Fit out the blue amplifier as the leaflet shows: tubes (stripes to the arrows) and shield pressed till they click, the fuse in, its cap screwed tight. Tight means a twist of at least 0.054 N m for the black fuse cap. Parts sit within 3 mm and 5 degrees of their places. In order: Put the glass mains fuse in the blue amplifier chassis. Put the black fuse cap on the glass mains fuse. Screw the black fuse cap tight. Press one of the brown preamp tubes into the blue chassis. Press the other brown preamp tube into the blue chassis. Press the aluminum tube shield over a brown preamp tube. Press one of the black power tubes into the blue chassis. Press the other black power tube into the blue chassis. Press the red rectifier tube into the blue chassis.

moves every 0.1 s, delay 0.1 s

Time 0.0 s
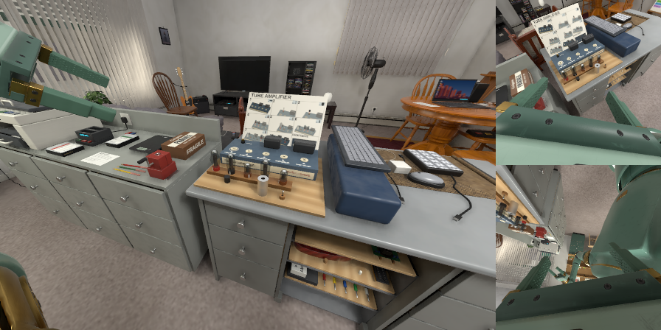C533 R555543250421555527491533406110e623571201 L440517327559554560552532421110e381553291 E532532

hold
R500498499 L499498499
R499493499e501489493 L499493498e499494499
R499486498e501479487 L499487498e499488498
R499481497501500499500e499473485 L498481497501500500500e497482496
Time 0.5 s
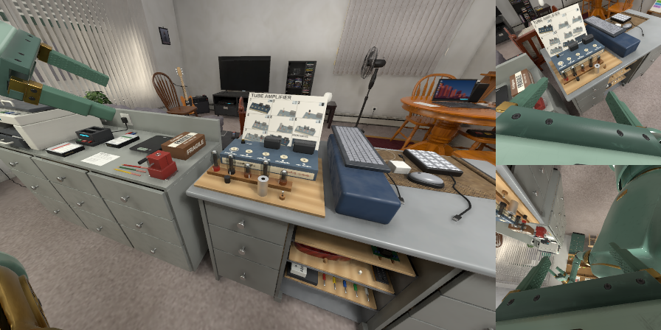C533 R555543250421555527491533406110e624571201 L441517327559554560552532421110e381554291 E532532

R499477498e498471487 L498477498e497478495
R499473499e498468489 L499472499e496473495
R500472499e498468491 L500472499500500499500e496471495
R500476499e497472492 L500475499e497475495
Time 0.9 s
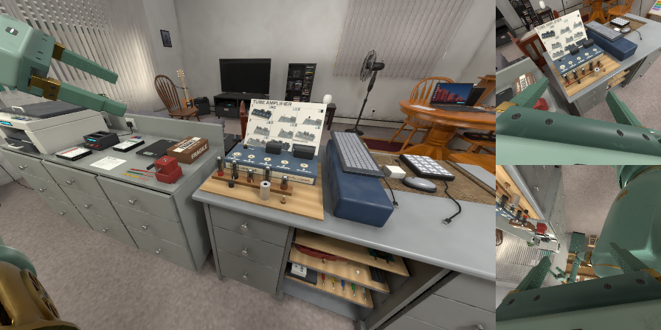C533 R557542254421556527492534406110e626568200 L443515331559554561552533421110e383554294 E532532

R500480500e496476491 L499480499e497479495
R500479500e496475491 L499478499e496477494
R500477499e496474492 L500477499e496476494
R500477499e496474493 L500477499e497475495
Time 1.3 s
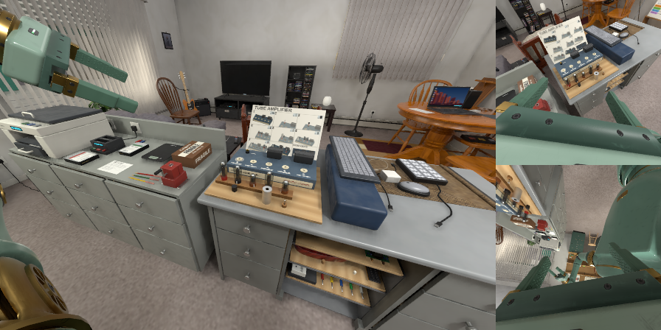C533 R560542259421555527491534406110e628566201 L446515335559553561552532421110e384553296 E532532

R500479500e496475492 L500479500e497478495
R500478500e496474493 L500478500e496476494
R500477500e496474493 L500478500e496476494
R500477500e496474493 L500478500e497475495
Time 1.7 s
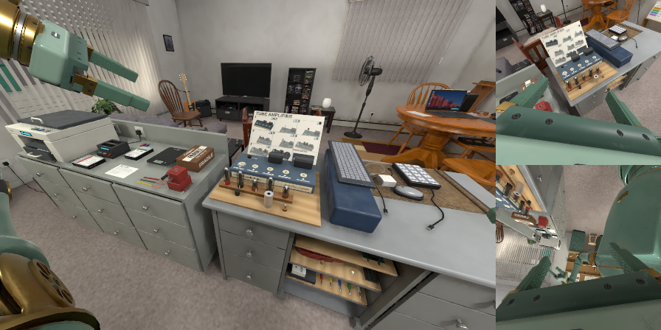C533 R563542263421555527492534406110e628565202 L448516339559553561552532421110e385552298 E532532

R500478500e496474493 L500478500e497475495
R500478500e496474493 L500477500e497475495
R500477500e497474494 L500477500e497474495
R500479501e497475494 L500479500e497476496
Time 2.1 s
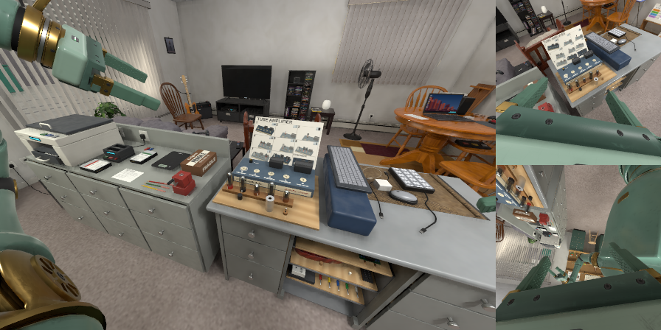C532 R565543267421555527491534406110e629564204 L451516344559553561552532421110e386552300 E532532

R501482501e497477493 L500483501500500501500e498480496
R501487501e497480492 L500487501e498484497
R501492500500500501500e498488494 L500492501
Re499495497
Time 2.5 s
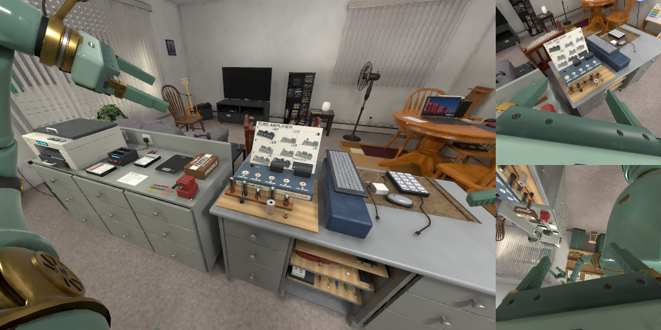C532 R567545270421555527492534406110e630562204 L453519347559554561552533421110e387551301 E532532

R500500501 L501500500
hold
hold
L499498499
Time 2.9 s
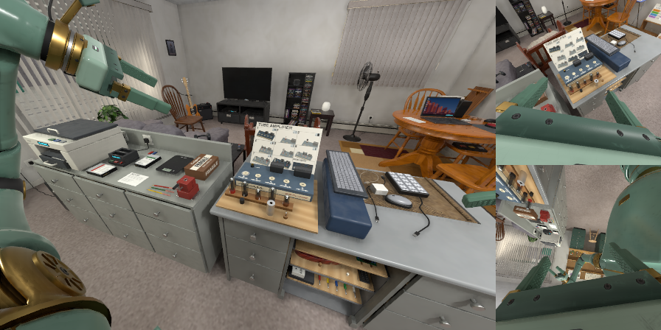C532 R568546271421555527491534406110e630562203 L453519348559554561552533421110e387551301 E532532

hold
B502503502
R500499499 B505507506
B508511509
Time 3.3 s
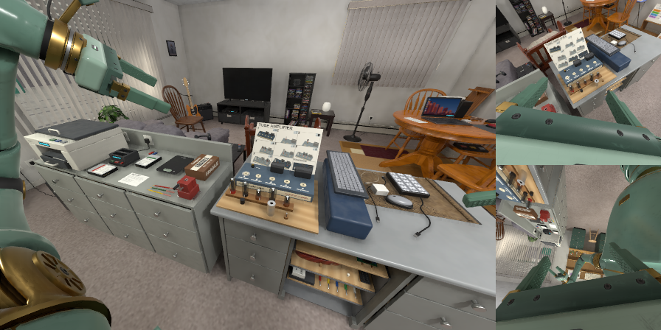C532 R568546271421555527491534406110e629562204 L453519348559554561552533421110e386551302 E532532

B510515512
B513519515
B516522518
B518526521
